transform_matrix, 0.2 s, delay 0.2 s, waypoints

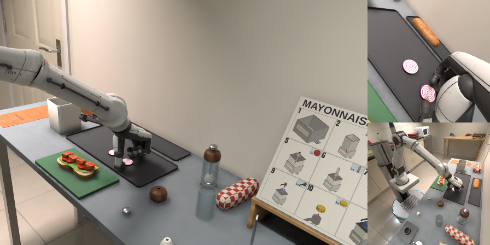R 673 215 2, 0 0 -100, 84 54 0, 27, tips 24 32 154, 24 100 155, 9 62 105, -14 57 94, -30 56 85. Base. Camera 176 -710 632, 57 72 -40, 80 -59 8
matrix: -0.537 0.843 0.002 0.673 0.843 0.537 -0.005 0.215 -0.005 -0.001 -1.000 0.002; gripper: 0.027; thumb: 0.024 0.032 0.154; index: 0.024 0.100 0.155; middle: 0.009 0.062 0.105; ring: -0.014 0.057 0.094; little: -0.030 0.056 0.085
base: 0.000 0.000 0.000

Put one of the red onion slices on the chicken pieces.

matrix: -0.538 0.843 -0.003 0.671 0.843 0.538 -0.007 0.214 -0.004 -0.006 -1.000 -0.005; gripper: 0.025; thumb: 0.024 0.036 0.155; index: 0.023 0.098 0.157; middle: 0.009 0.062 0.106; little: -0.030 0.055 0.085
